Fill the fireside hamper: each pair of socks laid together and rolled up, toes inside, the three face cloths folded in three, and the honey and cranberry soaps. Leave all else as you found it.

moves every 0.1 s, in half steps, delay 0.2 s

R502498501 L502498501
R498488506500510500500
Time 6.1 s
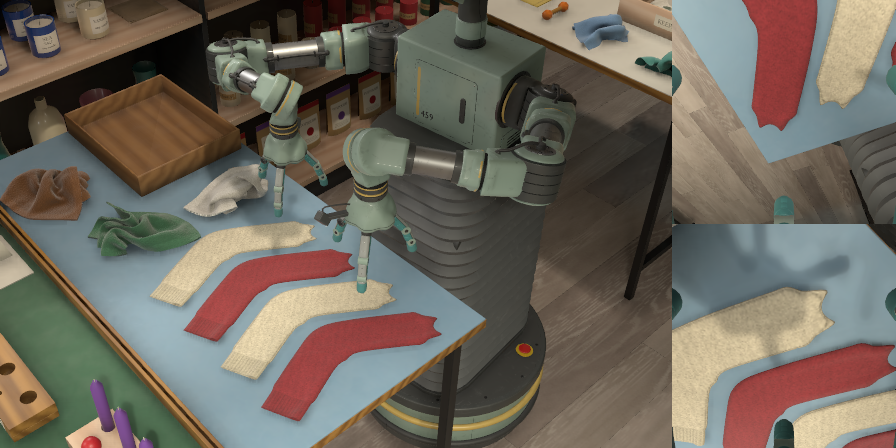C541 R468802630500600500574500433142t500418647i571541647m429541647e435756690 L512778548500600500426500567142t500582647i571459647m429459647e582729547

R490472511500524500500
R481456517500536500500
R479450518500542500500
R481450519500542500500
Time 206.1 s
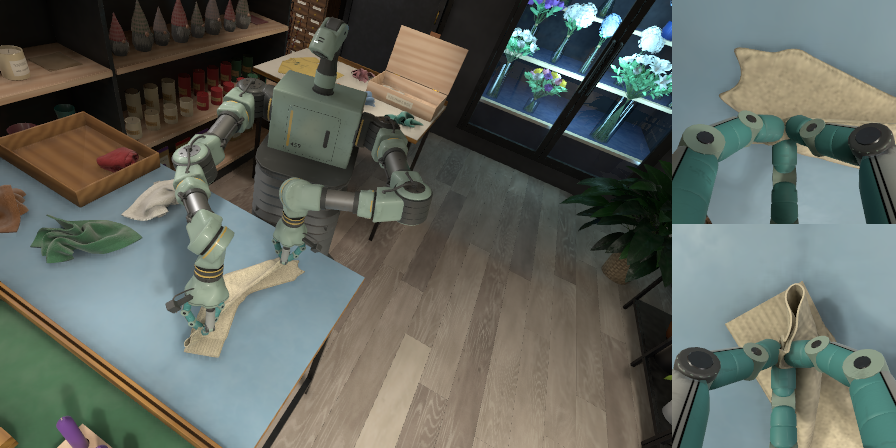C541 R467703364499596473455524586002t500490644i507504643m492504644e441648446 L508702426500600500489500401003t500510644i508496643m492496643e577631425

R515518494497500500500 L515518494
R511512499 L510512498
L506506499
hold
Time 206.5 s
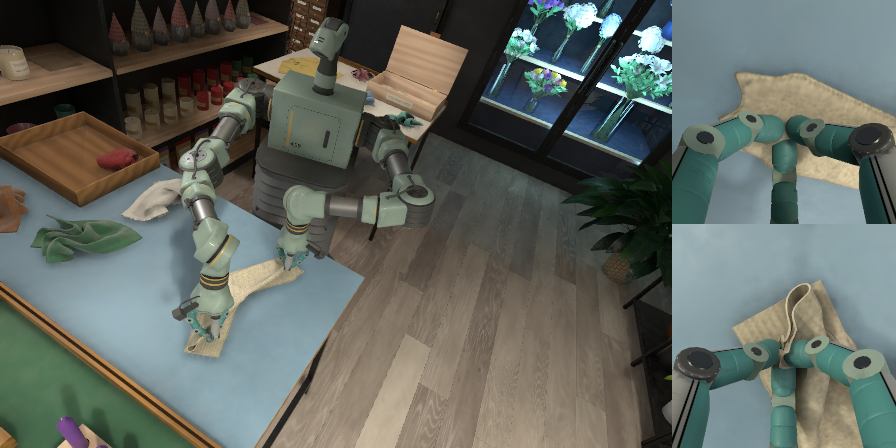C541 R470707362499596471455525586002t500490644i507504643m492504644e445650446 L511706424500600500489500401002t500510644i508496643m492496643e580633425

hold
R499496504
hold
hold
R499496504 L499496502
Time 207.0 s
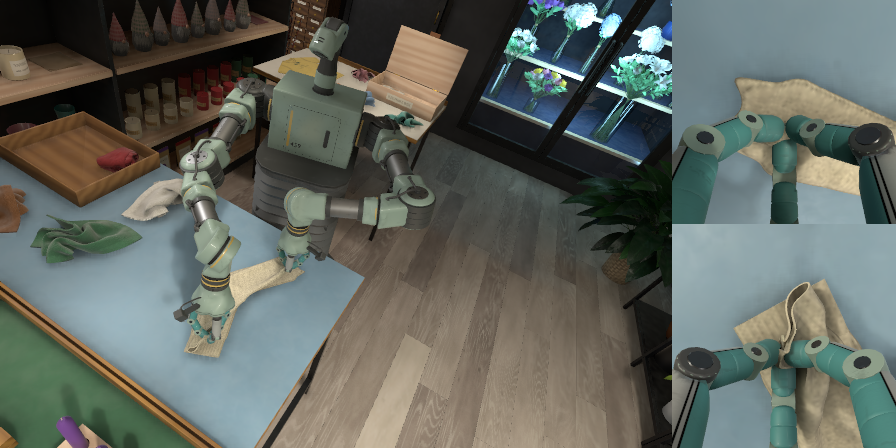C541 R470707362499596471455525586002t500490644i507504643m492504644e446651446 L511707424500600500489500401003t500510644i508496643m492496643e580634425

L496496502
hold
hold
R499496504
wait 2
R506496499498496499500 L506500499
R513498497496494499500 L511500496
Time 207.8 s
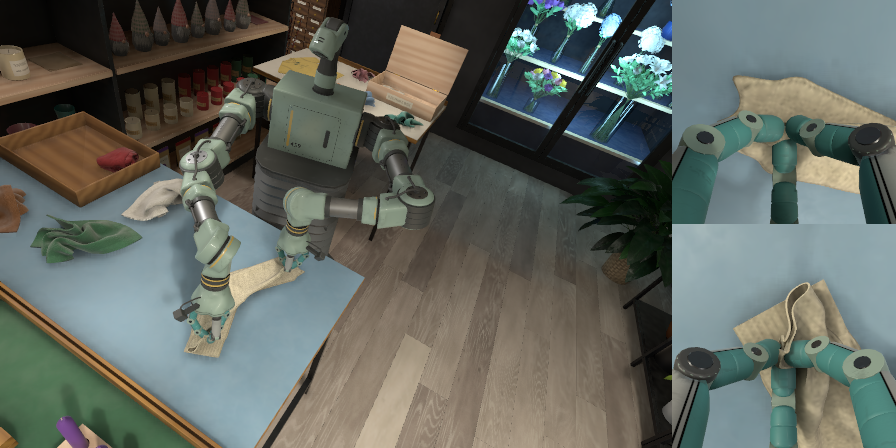C541 R470707362499596471455525586002t500490644i507504643m492504644e446650446 L511707424500600500489500401003t500510644i508496643m492496643e580634425

R518498494496492499500 L515502494
R521498494496494499500 L514500493
R519496493496494499500 L514502493
R518496494496494499500 L514500493
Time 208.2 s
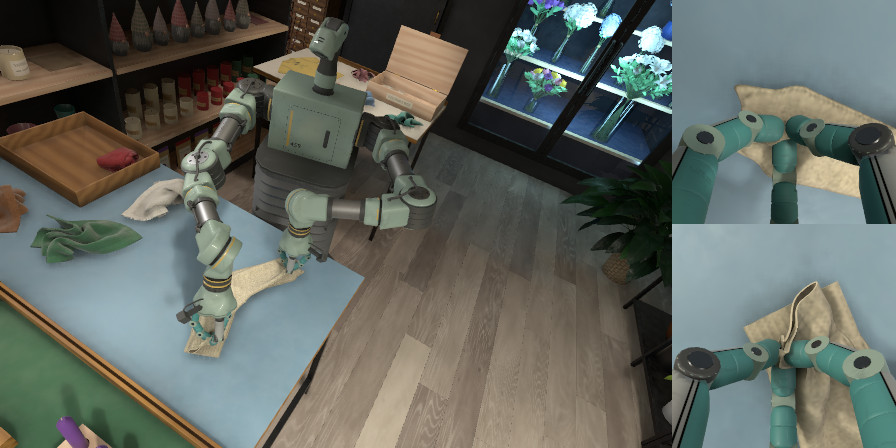C541 R472707361500595469452527584002t500490644i507504643m492504644e447651446 L513707423500600500489500401003t500510644i508496643m492496643e581634426

R510498498496494499500 L510500498
R506498502
R502496504
hold
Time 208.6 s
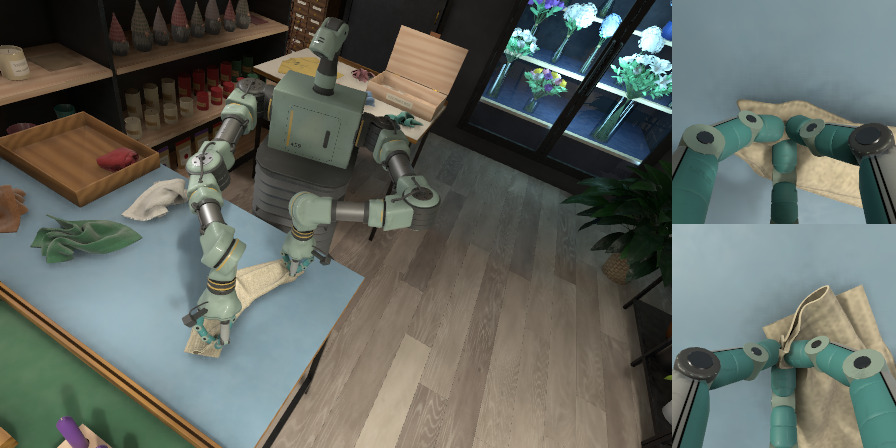C541 R475707359502595468450529582002t500490644i507504643m492504644e450651445 L515708422500600500489500401003t500510644i508496643m492496643e583634426

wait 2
R500496503 L502496501t500487493
R503496503502502501500t500508495i489494493m511494492 L503496500t500493496i489506493m511506494
R506496502t500496500i502501500m499501499 L504496498t500504500i502498500m498499500
R509496502t500492502i509505503m493505502 L505496497t500509502i508495503m492495503
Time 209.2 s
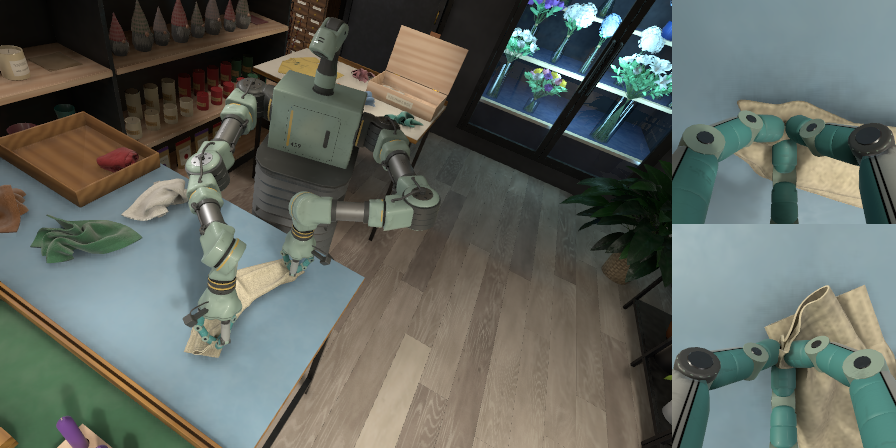C541 R475707359502594467449529581002t500490644i507504643m492504644e449651445 L515708422500600500489500401003t500510644i508496643m492496643e584634426

R514494501499500502500t500485503i515509504m486509504 L514494493t500515502i514490503m486491503
R521488499t500491502i511507503m490506503 L519490490t500509502i510493503m490493503
R520476504t500490501i511506502m490506502 L520478491t500510501i510494501m490494501
R515464507i506503500 L515466494t500505500
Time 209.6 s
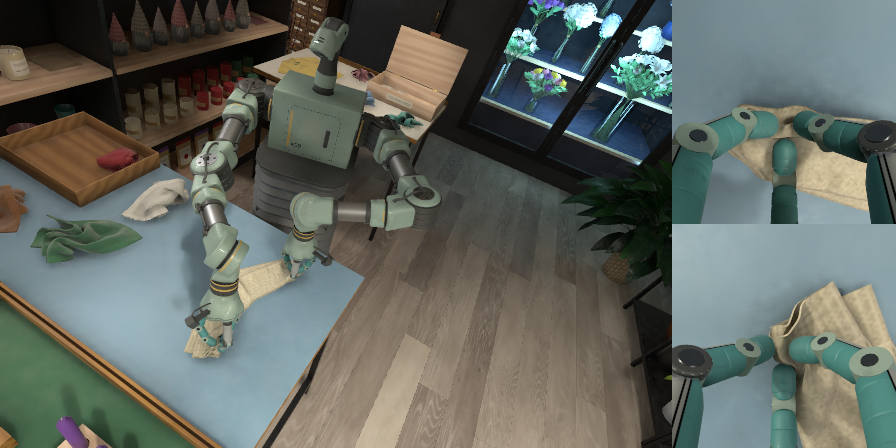C541 R476707358501595468450528582012t500484645i512506644m488507644e453650445 L516708421500600500489500401013t500516645i512494645m488494645e585634426

R507456511t500496500m496502500 L511458496t500504500
R503452513501502498500t500498500i502501500m497501500 L507456498t500503500i503498500m496498500
R495458525504508498500t500495500i505503500m495503500 L507460498t500510500i509495500m491495500
R491462539508516496500 L508466496
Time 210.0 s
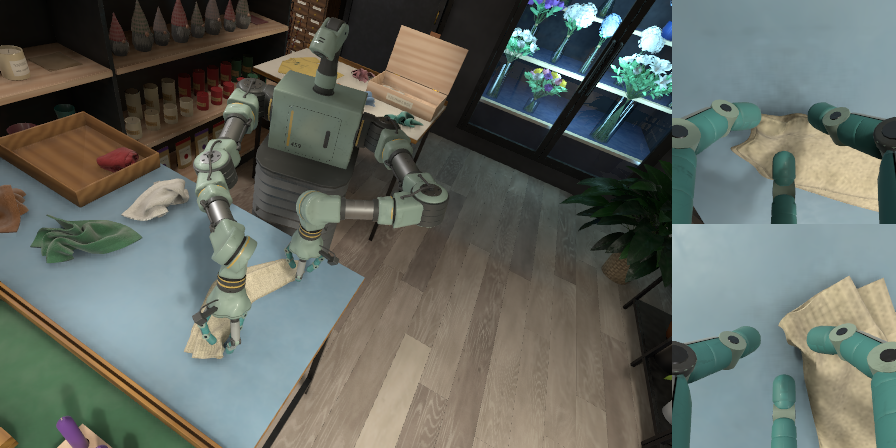C541 R480702358501594467449529581039t500472647i524514647m476514647e454647444 L519703419500600500489500401039t500528646i524486647m476486646e588631427

R485466550511522496500 L508470494t500507500
R481466554512524495500 L508470494
R482466553514524493500 L508470494
R482466553514524493500 L509470495
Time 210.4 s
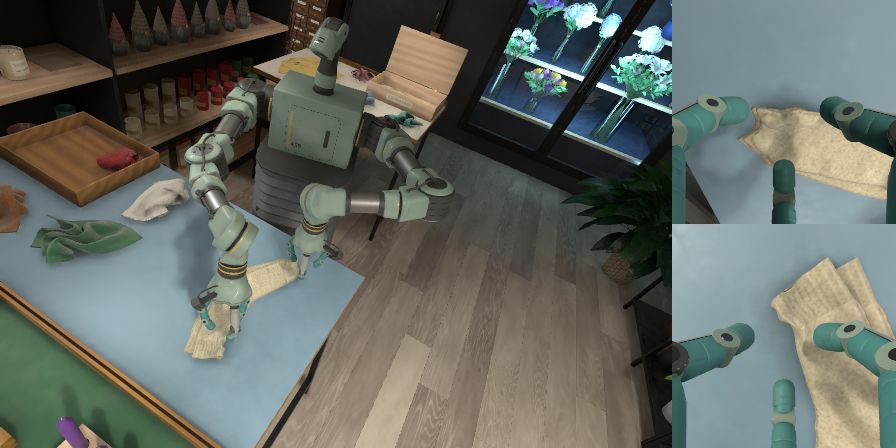C541 R479695364500596471457526586049t500468647i528516647m472516647e448644445 L521697418500600500489500401057t500537646i532482647m468482646e590627428

R485468553512524495500 L508470496
R484468551512524495500 L508470496
R484466551512524495500 L507470495
R483468548512522495500 L508472494
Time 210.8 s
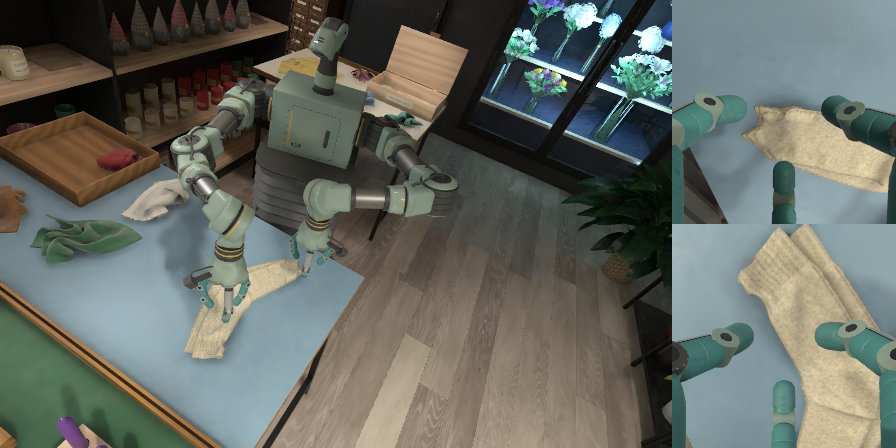C541 R476690373500598478472521594050t500467647i529516647m471517647e440640446 L523692416500600500489500401059t500538646i533481647m467481646e591623429

R489478535510514498500 L505478497
hold
hold
hold
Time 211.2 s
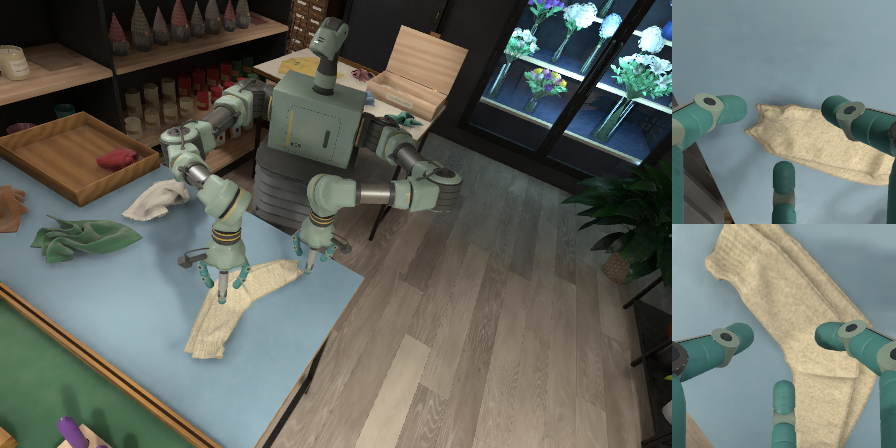C541 R473685381500599485485515598050t500467647i529516647m471517647e434637448 L524687415500600500489500401059t500538646i533481647m467481646e592620430

hold
hold
B501501505
B502505518
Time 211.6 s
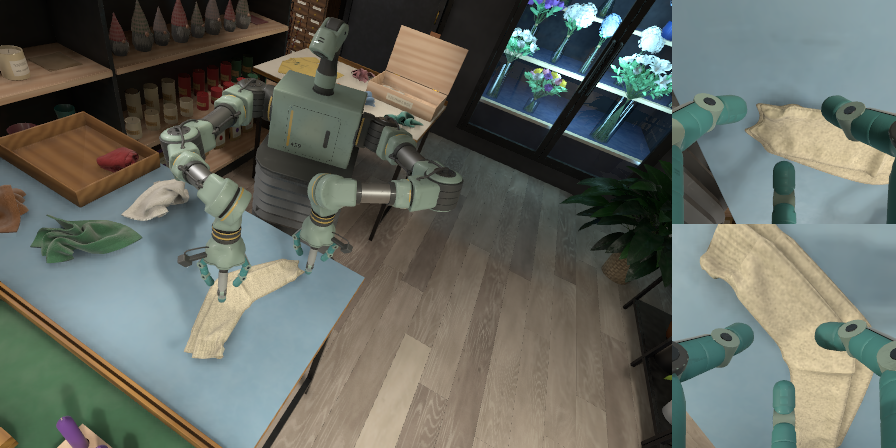C541 R473684381500599486485514598050t500467647i529516647m471517647e434637448 L524687415500600500489500401059t500538646i533481647m467481646e593620430

B504510537
L506500499 B506514553
B507516563
B507517563
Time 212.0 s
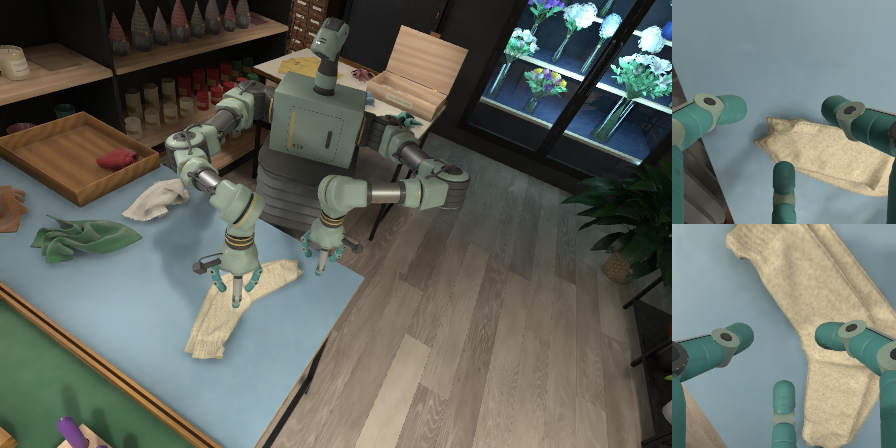C541 R485684378501599486479514597050t500467647i529516647m471517647e440637443 L533687415501600500496500400059t500538646i533481647m467481646e599620432

B507515556
B505511541
B502505523
hold
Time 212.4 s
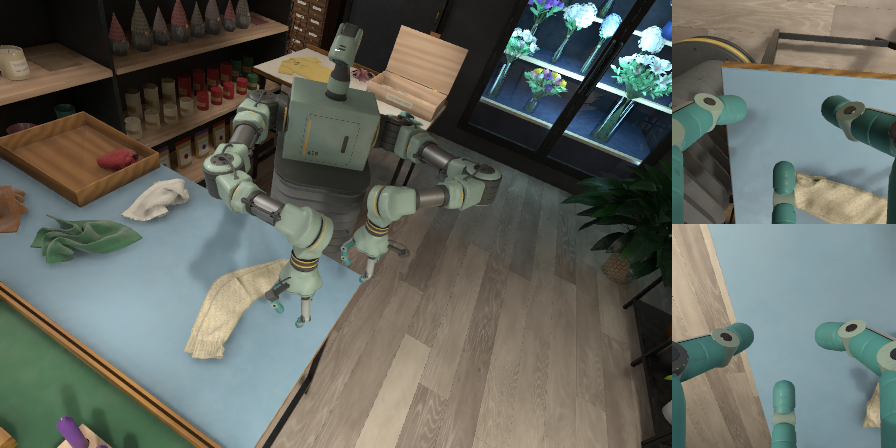C541 R520684371503599487462513592050t500467647i529516647m471517647e463637427 L561687415500600500513500401059t500538646i533481647m467481646e622620444

hold
hold
hold
R506498502500500500500
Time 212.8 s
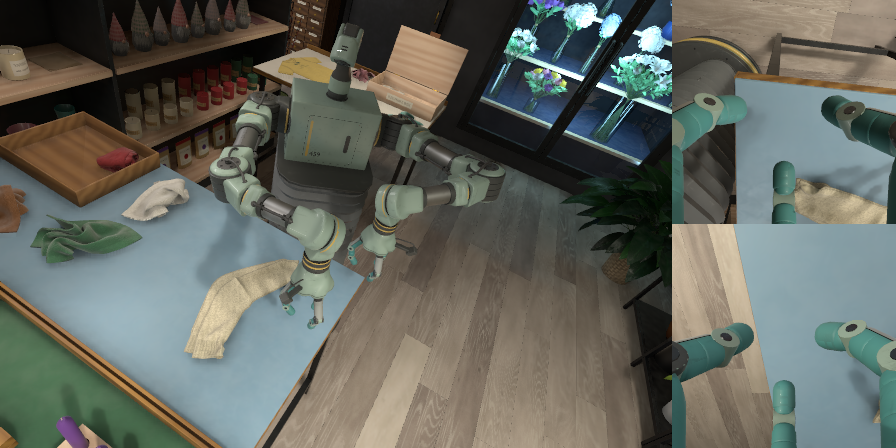C541 R523684371503599486460514591050t500467647i529516647m471517647e468637424 L564687416500600500515500401059t500538646i533481647m467481646e626620448

hold
hold
hold
R489500522503514500500t500502500i498499500m502499500 L493492489504500511500t500502500i502499500m498499500
